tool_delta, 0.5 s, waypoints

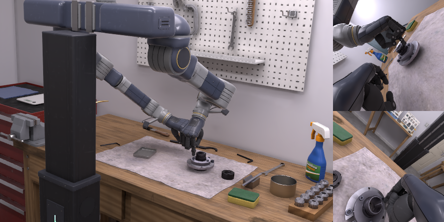R 136 604 1637, 0 100 0, -54 0 -84, 0, tips 21 44 80, 17 48 125, 6 43 74, -10 40 66, -22 39 60. L 125 621 1789, 51 86 -1, -67 41 62, 8, tips 17 -31 106, 18 -64 107, 7 -44 74, -10 -40 66, -21 -39 59. Base. Camera 677, 1 26 97, 100 -4 0

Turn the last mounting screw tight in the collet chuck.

R500499506500500500500t500500500i499500500m500500500r500500500l500500500 L500500500500500500501t500500500i500500500m500500500r500500500l500500500 B500500500
